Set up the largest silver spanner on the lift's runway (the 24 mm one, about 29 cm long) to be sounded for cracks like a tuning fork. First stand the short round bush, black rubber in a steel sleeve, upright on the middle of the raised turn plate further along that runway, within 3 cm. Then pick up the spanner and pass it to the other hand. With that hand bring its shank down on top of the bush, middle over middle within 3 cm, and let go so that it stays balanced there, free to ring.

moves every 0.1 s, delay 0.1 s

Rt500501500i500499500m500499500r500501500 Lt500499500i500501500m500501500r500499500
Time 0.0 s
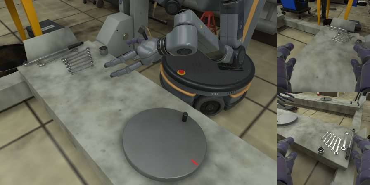C541 R452602592471547417405498532152t522413676i522587676m478587676r478413676e562623618 L487608427420546538541497591151t522588676i522412676m478412676r478588676e613629464

R499500499t500509500i500491500m500491500r500509500 L499500504t500491500i500509500m500509500r500491500
R496501498500501500500t500512500i500488500m500488500r500512500e501499507 L497501509499501499500t500488500i500512500m500512500r500488500
R492502495501502499500t500511500i500489500m500489500r500511500e502498513 L493502519498503498500t500489500i500511500m500511500r500489500
R488504493501502499500t500507499i500490499m500490499r500510499e499497511 L490503531496505496500t500493500i500511500m500511500r500489500
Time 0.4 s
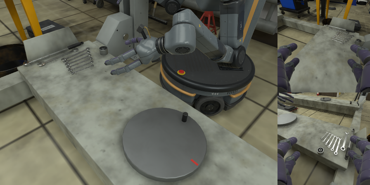C541 R451602591470547417406498533135t522423676i522577676m478577676r478423676e562623620 L486608430421547538542498591135t522577676i522423676m478423676r478577676e613629464

R484505490502503499500t500505500i500489500m500489500r500511500 L487505540495506495500t500495500i500511500m500511500r500489500
R481506489502504499500t500505500i500489500m500489500r500511500 L484505546495506495500t500495500i500511500m500511500r500489500
R480506488502504499500t500507500i500488500m500488500r500512500 L483505549495507495500t500494500i500511500m500511500r500489500
R480506487502505499500t500508500i500489500m500489500r500511500 L483505550495507495500t500493500i500511500m500511500r500489500
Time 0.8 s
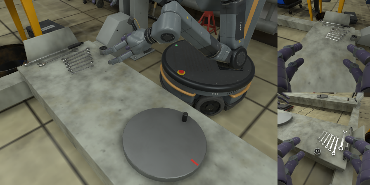C541 R443605587467550420407499537114t522431676i522563676m478563676r478437676e560621622 L480610448428556541550501587114t522569676i522436676m478436676r478564676e612629461

R480505487502505499500t500508500i500490500m500490500r500510500 L484505549495507495500t500492500i500511500m500511500r500489500
R480506487502505499500t500508500i500495500m500495500r500505500 L484505549494507494500t500491500i500505500m500505500r500495500
R479506488502505499500t500509500i500496500m500496500r500504500 L483505549494507494500t500491500i500505500m500505500r500495500
R480506488502504499500t500501500i500499500m500499500r500501500 L483506549495508495500t500491500i500504500m500504500r500496500
